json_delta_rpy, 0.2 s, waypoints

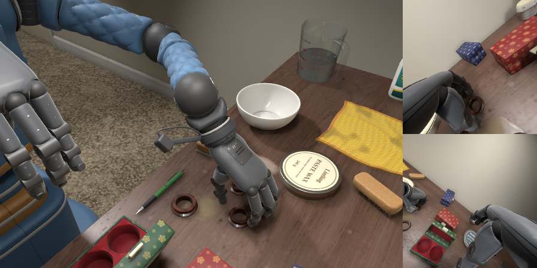R 597 -29 287, 0 0 -100, 100 0 0, 96, tips 17 -13 122, 29 106 124, 6 107 125, -18 107 121. L 725 211 30, 0 0 -100, -100 0 0, 52, tips 17 -13 124, 27 -81 125, 6 -81 124, -16 -81 121. Camera 921 -139 539, -48 60 -64, 79 61 -2

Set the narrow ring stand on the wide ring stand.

{"right": {"position": {"x": 0.0, "y": -0.2, "z": -0.1}, "rotation": {"roll": 0.0, "pitch": -0.1, "yaw": 0.0}}, "left": {"position": {"x": -0.2, "y": -0.7, "z": -9.4}, "rotation": {"roll": 0.3, "pitch": 0.2, "yaw": 0.0}, "thumb": {"thumb_x": 0.1, "thumb_y": 0.3, "thumb_z": 0.0}, "index": {"index_x": -0.2, "index_y": -0.4, "index_z": 0.0}, "middle": {"middle_x": 0.0, "middle_y": -0.4, "middle_z": 0.2}, "ring": {"ring_x": -0.3, "ring_y": 0.2, "ring_z": 0.0}}}
